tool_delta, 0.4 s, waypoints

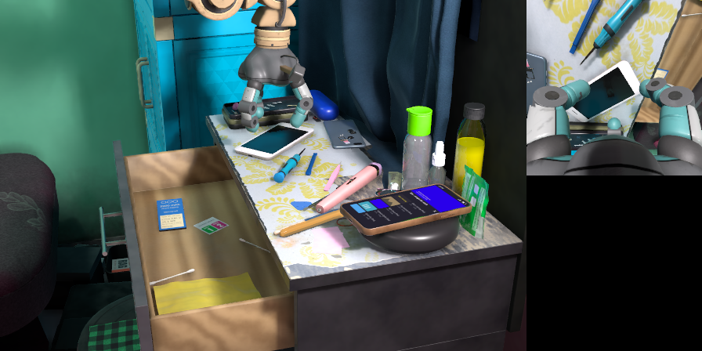R 0 409 1126, -6 99 -9, -99 -5 11, 74, tips 0 -46 120, 41 24 120, -42 24 120. Camera 1224, -1 42 91, 100 3 0

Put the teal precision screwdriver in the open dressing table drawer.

R549485504502495517468t500513500i485491500m516491500
